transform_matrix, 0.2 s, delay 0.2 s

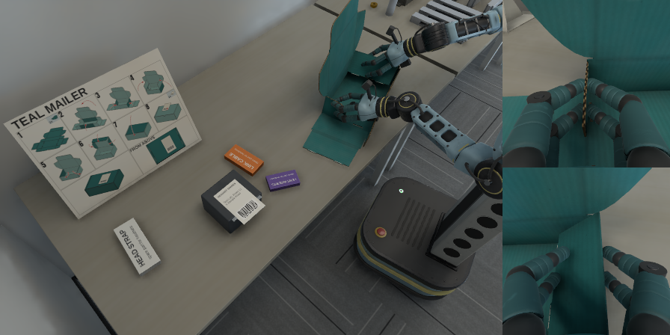R 444 -119 817, 72 10 -69, 7 -100 -7, 37, tips 19 -27 130, 19 26 130, -19 26 130, -19 -42 129. L 451 121 804, 90 6 -44, 5 -100 -4, 0, tips 19 6 131, 19 -6 130, -19 -6 131, -19 6 130. Base. Camera 221 946 1619, 33 -48 -81, -83 -56 -1
right matrix: 0.690 0.069 0.721 0.444 -0.001 -0.995 0.095 -0.119 0.724 -0.066 -0.686 0.817; gripper: 0.037; thumb: 0.019 -0.027 0.130; index: 0.019 0.026 0.130; middle: -0.019 0.026 0.130; ring: -0.019 -0.042 0.129
left matrix: 0.443 0.049 0.895 0.451 -0.011 -0.998 0.060 0.121 0.896 -0.036 -0.442 0.804; gripper: 0.000; thumb: 0.019 0.006 0.131; index: 0.019 -0.006 0.130; middle: -0.019 -0.006 0.131; ring: -0.019 0.006 0.130
base: 0.000 0.000 0.000

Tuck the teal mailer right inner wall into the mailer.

right matrix: 0.685 0.070 0.726 0.447 0.010 -0.996 0.086 -0.119 0.729 -0.052 -0.683 0.816; gripper: 0.044; thumb: 0.019 -0.030 0.131; index: 0.019 0.030 0.130; middle: -0.019 0.030 0.130; ring: -0.019 -0.030 0.131
left matrix: 0.444 0.051 0.895 0.453 -0.011 -0.998 0.062 0.120 0.896 -0.037 -0.442 0.802; thumb: 0.018 -0.012 0.122; index: 0.020 0.027 0.105; middle: -0.019 0.027 0.107; ring: -0.018 -0.029 0.101
